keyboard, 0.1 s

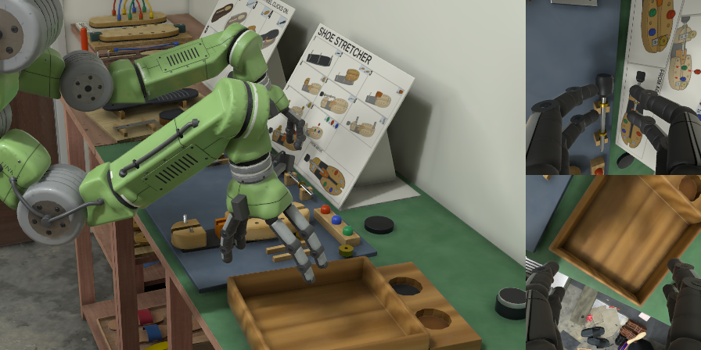R 27 672 1134, 21 97 9, 81 -13 -57, 126, tips 18 -74 147, 18 74 147, -18 74 147, -18 -74 147. L 55 736 1696, 36 92 16, 83 -40 40, 37, tips 19 27 146, 18 -27 147, -18 -26 147, -18 26 147. Base. Camera 816, 1 43 90, 100 -2 0

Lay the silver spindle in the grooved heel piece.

L> f2 w1
